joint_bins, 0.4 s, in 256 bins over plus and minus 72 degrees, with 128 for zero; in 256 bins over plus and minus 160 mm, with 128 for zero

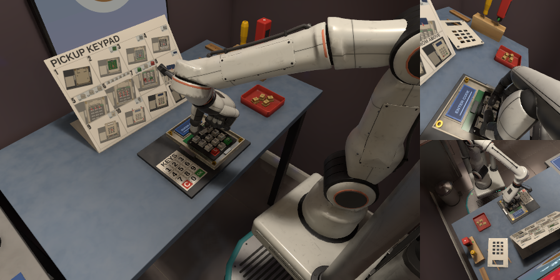R joints -36 -5 120 -56 88 108, 460 151 916, 16 16 -97, 13 -98 -15, 4, tips 24 48 155, 25 82 157, 9 64 89, -15 61 80, -31 60 72. Torso joints 380. Base. Camera -52 531 1542, 54 -43 -73, -61 -79 1

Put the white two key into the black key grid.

129 128 128 129 126 128 0 128 128 128 128 128 128 128 128 128 128 128 128 128 128 128 128 128 128 128
